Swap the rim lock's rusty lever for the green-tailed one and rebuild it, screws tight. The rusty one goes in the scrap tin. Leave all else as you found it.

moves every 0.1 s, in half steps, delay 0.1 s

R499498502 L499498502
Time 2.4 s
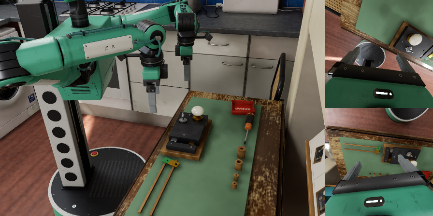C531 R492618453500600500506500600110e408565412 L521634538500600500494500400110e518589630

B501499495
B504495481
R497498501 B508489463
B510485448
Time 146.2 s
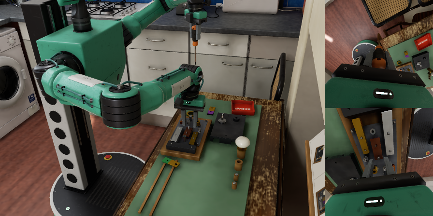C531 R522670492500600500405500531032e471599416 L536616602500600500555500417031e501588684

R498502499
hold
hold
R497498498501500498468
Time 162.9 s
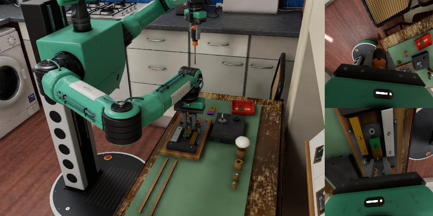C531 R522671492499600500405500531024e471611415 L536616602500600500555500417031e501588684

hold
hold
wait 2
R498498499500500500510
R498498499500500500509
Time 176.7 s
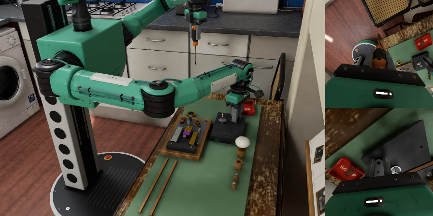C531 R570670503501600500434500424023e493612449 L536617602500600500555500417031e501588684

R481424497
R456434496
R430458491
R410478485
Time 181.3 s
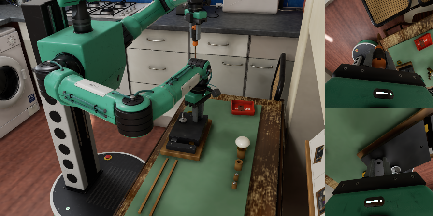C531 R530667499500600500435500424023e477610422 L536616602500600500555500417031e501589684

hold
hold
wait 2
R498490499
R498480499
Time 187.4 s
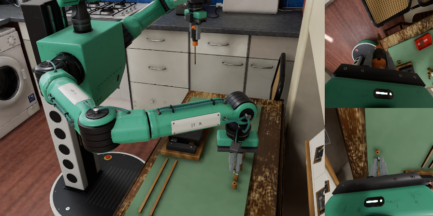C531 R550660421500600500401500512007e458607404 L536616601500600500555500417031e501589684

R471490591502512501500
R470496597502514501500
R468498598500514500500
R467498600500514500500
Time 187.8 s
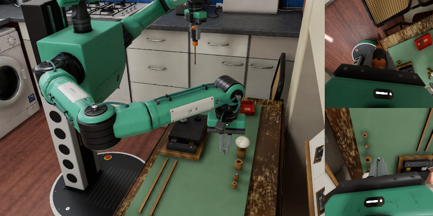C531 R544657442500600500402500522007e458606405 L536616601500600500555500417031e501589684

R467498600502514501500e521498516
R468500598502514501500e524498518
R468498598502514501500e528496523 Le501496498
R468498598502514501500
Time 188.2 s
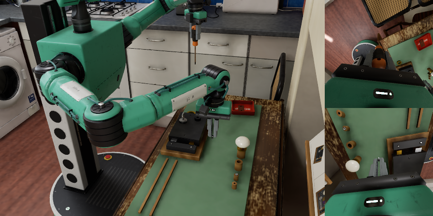C531 R538657461500600500405500531007e462606407 L536616602500600500555500417031e501589684

R468500598500514500500
R470496599501512498500
R467498600500512500500
R468498598502514501500e543496544
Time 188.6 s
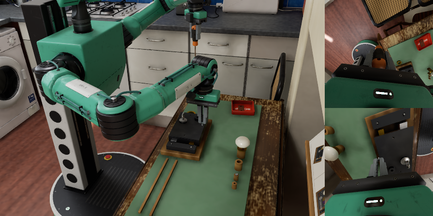C531 R532657482500600500408500540007e469605414 L536616602500600500555500417031e501589684

R471500595502514501500e542496546
R473506584502512501500e537500542
R476514568500510500500
R483516541
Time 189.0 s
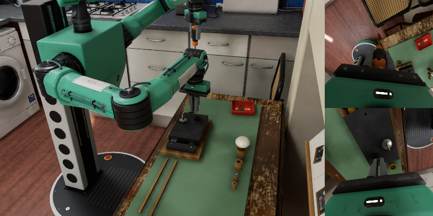C531 R527658502500600500413500549007e478604423 L536617602500600500555500417031e501589684

R493516519501502498500
R497510505
hold
hold
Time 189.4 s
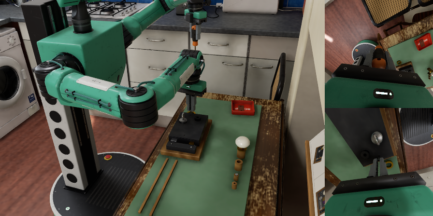C531 R525661508500600500414500552007e481606426 L536616601500600500555500417031e501589683

hold
R497500498
R497504498
R497506498501500503500
R497508498
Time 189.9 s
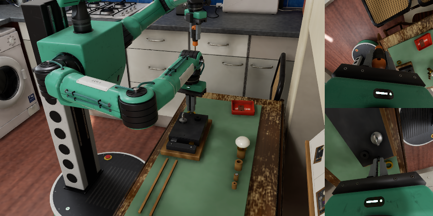C531 R524662509500600500414500551007e481606426 L536616602500600500555500417031e501589683

R498510499500500500500
R498510499
R498508499
R498508499
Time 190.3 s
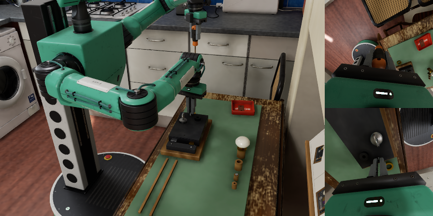C531 R524664508499600500414499551007e481608426 L536616602500600500555500417031e501589683

R498510499
R498508499
R498498499
hold
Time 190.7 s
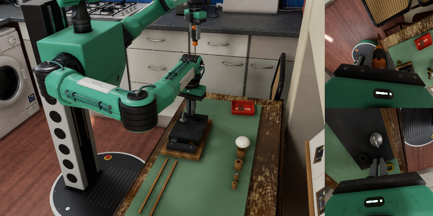C531 R524666508500600500414499551007e481609426 L536616602500600500555500417031e501589683

hold
hold
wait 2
R498498499500500500512
hold
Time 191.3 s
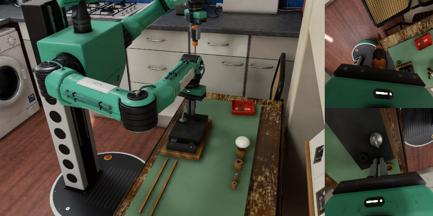C531 R524666508500600500414499551019e481609426 L536616602500600500555500417031e501589683

hold
hold
R497486501
R497470498
R499450490
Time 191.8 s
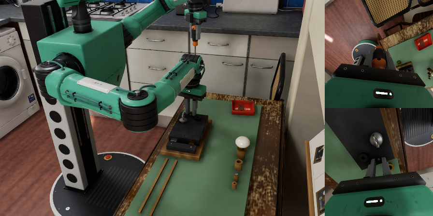C531 R524665508499600500414499551019e481608426 L536616602500600500555500417031e501589683

R505438477500496500500
R516450453500492500500
R524470428500490500500
R531488411500486500500
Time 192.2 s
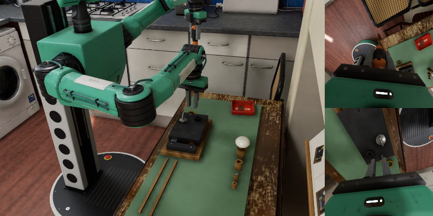C531 R526654504499600500413499549019e478603424 L536616602500600500555500417031e501589683

R533496403500484500500e464498460
R533500403500484500500
R533498403499486497500
R534498401499486497500
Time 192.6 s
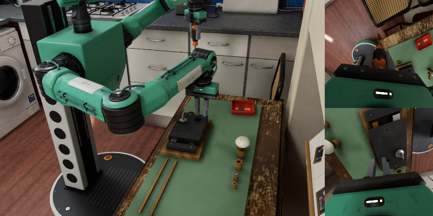C531 R533653484499600501408499539019e471603415 L536616601500600500555500417031e501589683

R534498401498484499500
R534498401500484500500
R534498401500484500500
R534498401498486499500e488500490
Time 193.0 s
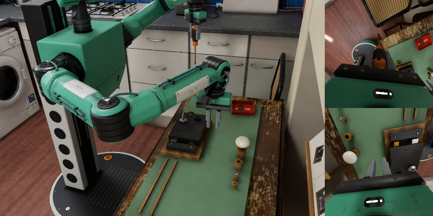C531 R542653460499600501404499527019e464605409 L536616602500600500555500417031e501589684

R534498401498486499500e488494493
R534498401499484497500
R534502405499484497500
R528514418498488499500
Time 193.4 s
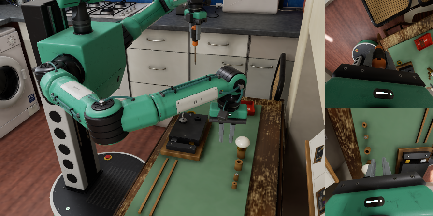C531 R549653441500600501402500517019e462604408 L536617602500600500555500417031e501590683

R520532439500490500500
R512552465
R505562484e506526502
R499554497498500499500
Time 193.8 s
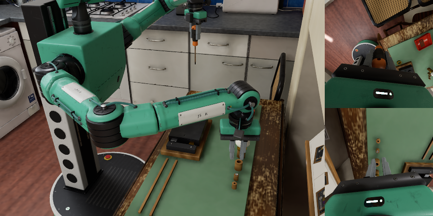C531 R553659428500600501401499510019e462608408 L536616601500600500555500417031e501590683

R497534501
R497516501
R498502499
hold
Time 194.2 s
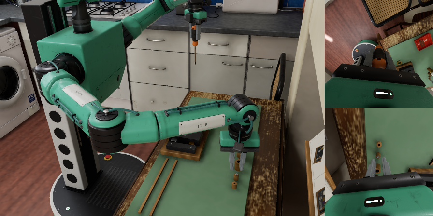C531 R554668427500600500400500510019e462611408 L536616601500600500555500417031e501589684

hold
R499504502
R499512502
R500520500
R500522500
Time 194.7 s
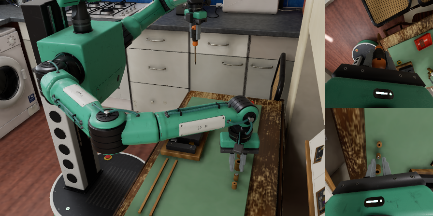C531 R554670427500600500400500510019e462612408 L536616601500600500555500417031e501589684

R499518502
R499512502
hold
R498502499500498500500
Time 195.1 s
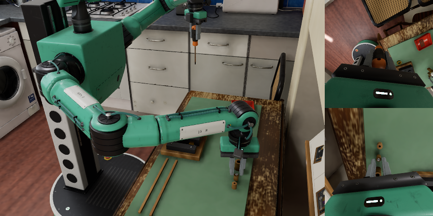C531 R554674428500600500400500510019e463614408 L536616601500600500555500417031e501589684

hold
R497498501
hold
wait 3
R498498499500500500481
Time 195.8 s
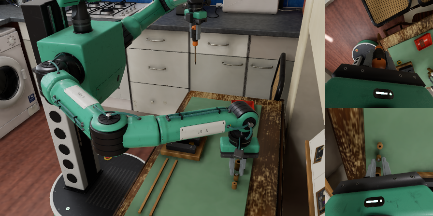C531 R554674428500600500400500509019e463614408 L536616601500600500555500417031e501589684

hold
hold
hold
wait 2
R497484501
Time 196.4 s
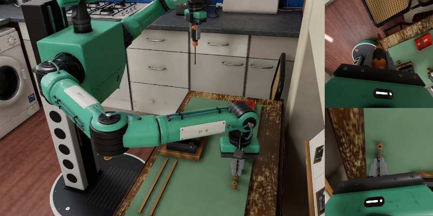C531 R554674427500600500400500509007e463614408 L536616601500600500555500417031e501589684

R497468501
R496444502
R491430506500502500500e498464499 Le504500498
R476434523500508500500
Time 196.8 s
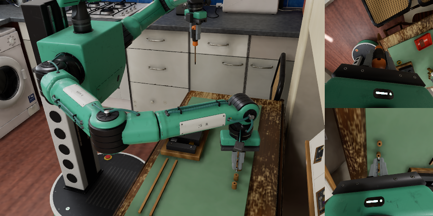C531 R554664428500600500400500510007e462609408 L536616601500600500555500417031e501589684

R463450540500512500500
R448476559500516500500
R437492574500520500500
R432498578502522501500
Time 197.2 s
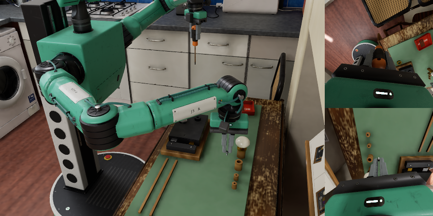C531 R544657440501600499402501521007e458607404 L536616601500600500555500417031e501589684

R434498579502522501500e486498491
R433500580502522501500e492496495
R433500580502522501500e495498497
R431498579502522501500
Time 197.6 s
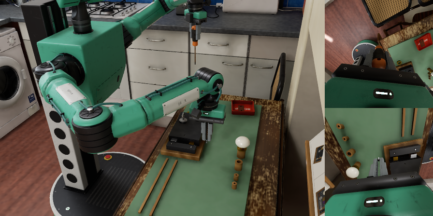C531 R530657457501600500407501537007e455606402 L536616601500600500555500417031e501589683

R432502578502522501500
R442508570502518501500
R453514555500514500500
R470518536500510500500
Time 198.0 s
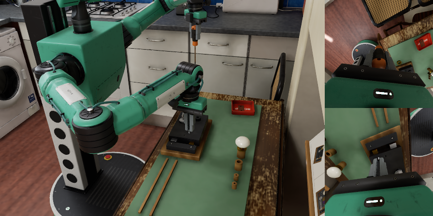C531 R519658471500600500412500548007e455607403 L536616602500600500555500417031e501589683

R485518516
R495510504502502501500
R497502501
hold
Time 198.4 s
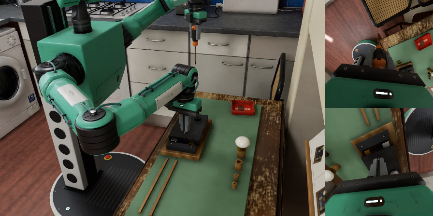C531 R516661474500600500414500552007e456609403 L536616601500600500555500417031e501589683

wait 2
R499502497
R498506496500498500500
R498508496
R497508498
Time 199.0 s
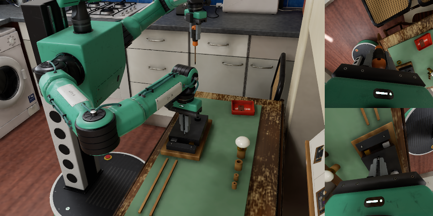C531 R516662474500600500414500551007e456609403 L536616602500600500555500417031e501589683

R498510499
R498510499
R498510499
R498510499
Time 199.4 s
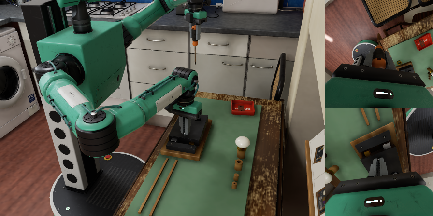C531 R516664474500600500414500551007e456610403 L536616602500600500555500417031e501589683

R498508499
R498506499
Re502496501
R498500499e500502500
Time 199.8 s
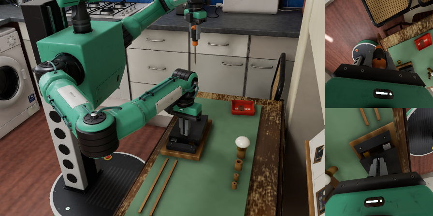C531 R516666474500600500414500551007e456610403 L536616602500600500555500417031e501589683

hold
hold
hold
hold
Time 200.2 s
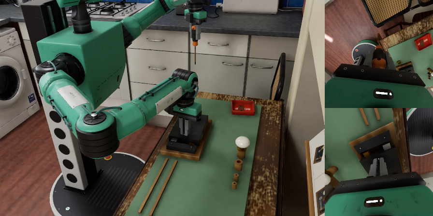C531 R516666474500600500414500551007e456611403 L536616602500600500555500417031e501589683

hold
R498500499500500500512
hold
hold
hold
